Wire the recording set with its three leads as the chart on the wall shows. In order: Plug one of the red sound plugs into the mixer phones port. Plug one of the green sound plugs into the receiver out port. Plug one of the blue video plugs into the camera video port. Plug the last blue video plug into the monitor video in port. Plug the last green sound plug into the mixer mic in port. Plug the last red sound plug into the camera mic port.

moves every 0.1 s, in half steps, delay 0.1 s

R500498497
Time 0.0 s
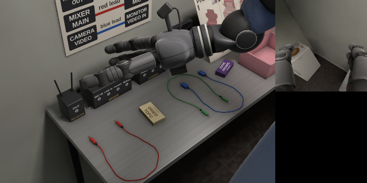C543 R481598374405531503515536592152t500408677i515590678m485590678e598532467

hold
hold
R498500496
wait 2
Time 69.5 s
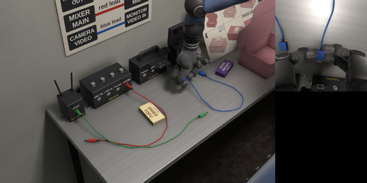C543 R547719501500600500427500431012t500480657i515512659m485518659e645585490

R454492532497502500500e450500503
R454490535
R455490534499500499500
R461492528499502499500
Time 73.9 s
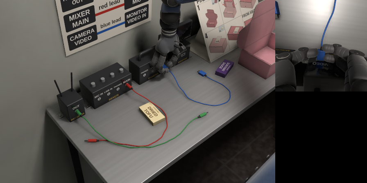C543 R528717519499600498426498433011t500481658i515511659m485518660e624586491

Rt500490502i500513501m500509500
Rt500489502i500516501m500510500
R499496499t500494501i500508501m500508501
Rm500506500
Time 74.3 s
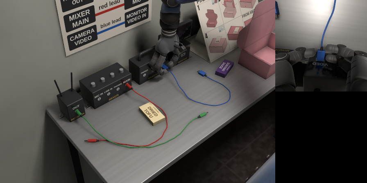C543 R528717519499600498426498433029t500473659i515523660m485525660e624586491

Rt500501499
R500492497m500502500
R502476493
R507456488m500499500
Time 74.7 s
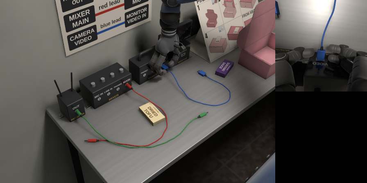C543 R528717519499600498426498433035t500471658i515527660m485530660e624586491

R528440477503500500500m500497500
R552436468508500503500e570454490
R579462476522500509500e608456487
R599492489533500515500e636482485
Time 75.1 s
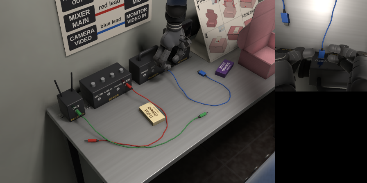C543 R534706515498600501426499433034t500472658i515527660m485528660e634578489

R606510496528500512500e641516486
R603516502e622536487
R595524507493500496500e584534490
R586526507478500488500e544522494
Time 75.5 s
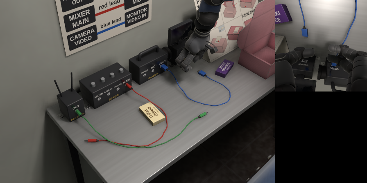C543 R556707515490598520426506433033t500472658i515527660m485528660e662578486

R572520507472500485500e518514499
R556514505475500488500e504510502
R534506501485500492500
R513500499493500496500
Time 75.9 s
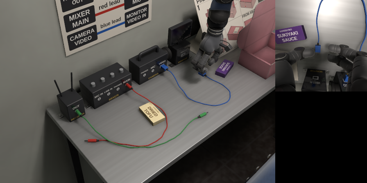C543 R573712516498600502426500433033t500472658i515527660m485527660e669581485

hold
hold
hold
hold
